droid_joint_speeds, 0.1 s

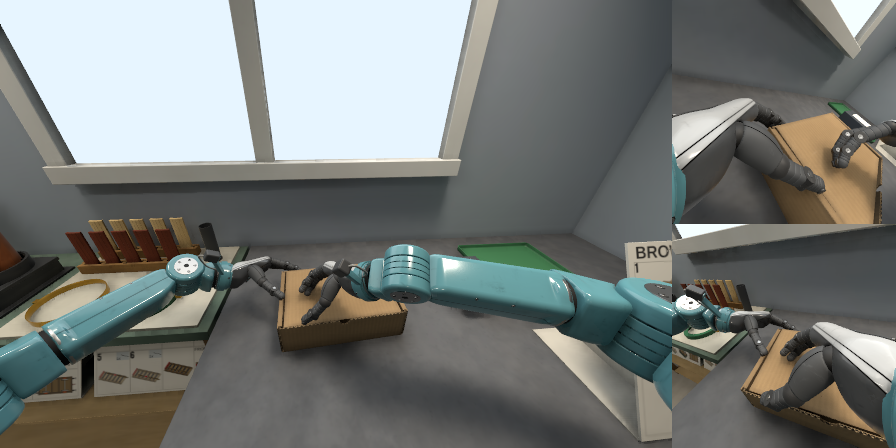R joints 95 30 -86 108 56 -45 96, 539 60 902, -16 69 -71, 98 16 -7, 65, tips 15 7 124, 21 86 125, 4 88 126. L joints 74 42 -65 74 129 -42 12, 630 115 865, -27 -89 -37, -96 24 12, 96, tips 29 11 123, 21 -99 126, 4 -100 125. Torso joints 177. Base. Head 0 29. Camera 217 0 1256, 88 0 -48, 0 -100 0

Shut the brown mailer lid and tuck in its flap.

[0.28, 0.30, -0.07, 0.50, -0.46, -0.32, 0.34, 0.54, 0.000, 0.030, 0.001, 0.000, -0.046, 0.000, 0.005, -0.038, -0.001, 0.37, 0.14, -0.01, 0.18, -0.08, -0.20, 0.28, 0.24, -0.003, -0.031, -0.003, -0.001, 0.033, 0.007, 0.000, 0.044, 0.000, -0.006, 0.000, 0.000, 0.00, 0.00, 0.00]
